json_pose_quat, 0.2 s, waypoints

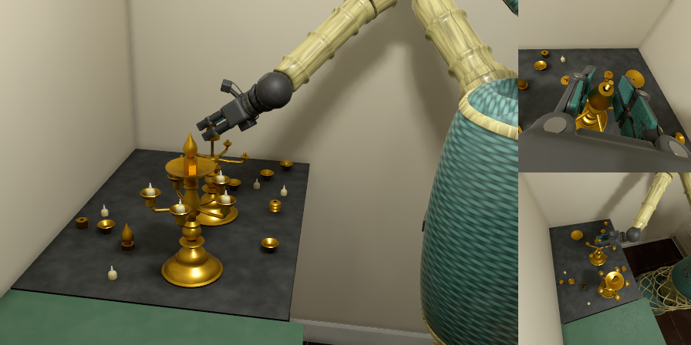R 791 -183 260, 80 -12 -59, -15 -99 0, 40. Camera 98 1031 772, 38 -83 -42, -90 -43 3
{"arm": {"position": [0.791, -0.183, 0.260], "rotation": [0.035, 0.889, -0.068, 0.452], "gripper": 0.040}}

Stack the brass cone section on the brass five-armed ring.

{"arm": {"position": [0.791, -0.183, 0.230], "gripper": 0.030}}
